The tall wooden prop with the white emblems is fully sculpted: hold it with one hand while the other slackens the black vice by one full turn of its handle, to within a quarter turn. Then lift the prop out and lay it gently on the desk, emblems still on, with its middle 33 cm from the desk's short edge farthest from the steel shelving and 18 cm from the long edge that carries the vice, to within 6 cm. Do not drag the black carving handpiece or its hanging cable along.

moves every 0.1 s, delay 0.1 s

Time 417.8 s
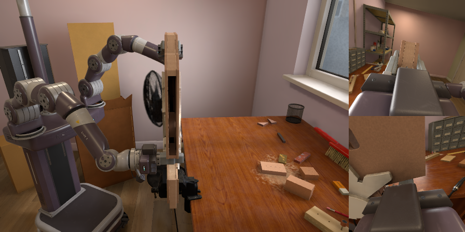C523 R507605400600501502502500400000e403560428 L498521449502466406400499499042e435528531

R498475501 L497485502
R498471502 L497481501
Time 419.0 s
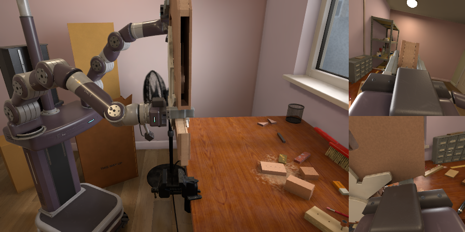C523 R518570411600500504504499400000e400542437 L504487461509466406400500490042e435524536

R527506538500497500500 L513514529500490500500
R525517535501498500500 L514524526500491500500
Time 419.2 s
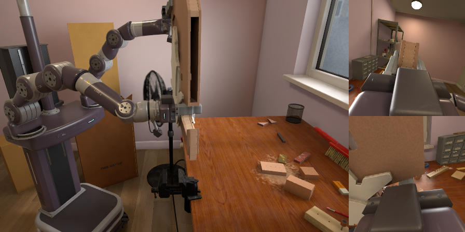C523 R524571419600500507507499400000e404545440 L507488468515466407401500484042e432522540

R521523532 L513530522500493500500
R517530526500499500500 L512537518500495500500
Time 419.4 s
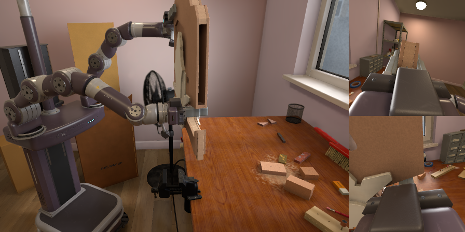C523 R530577425600500508508500400000e409550443 L510494474520466408402500478042e430520542

R513533521 L510541514
R507535514 L508541508500498500500
